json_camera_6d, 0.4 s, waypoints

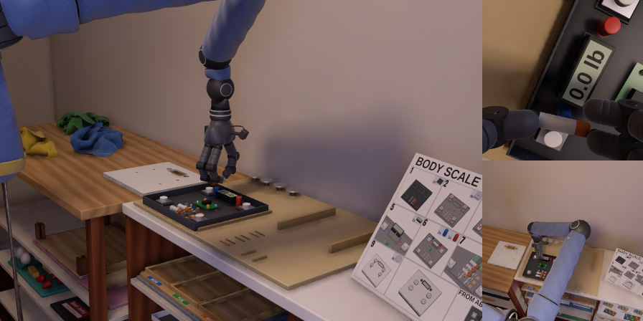R -59 55 1804, -1 97 26, -51 22 -83, 38, tips 0 -31 159, 15 26 159, -15 32 161. Base. Camera 588, 2 -97 -26
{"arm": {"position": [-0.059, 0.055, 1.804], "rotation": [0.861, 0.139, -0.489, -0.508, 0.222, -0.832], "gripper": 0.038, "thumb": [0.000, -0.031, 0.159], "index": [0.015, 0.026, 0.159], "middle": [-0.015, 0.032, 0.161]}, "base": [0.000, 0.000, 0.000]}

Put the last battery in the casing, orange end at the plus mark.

{"arm": {"position": [-0.092, 0.068, 1.751], "rotation": [0.990, -0.029, 0.138, 0.141, 0.253, -0.957], "gripper": 0.023, "thumb": [0.000, -0.027, 0.157], "index": [0.015, 0.026, 0.159], "middle": [-0.015, 0.027, 0.159]}, "base": [0.000, 0.000, 0.000]}
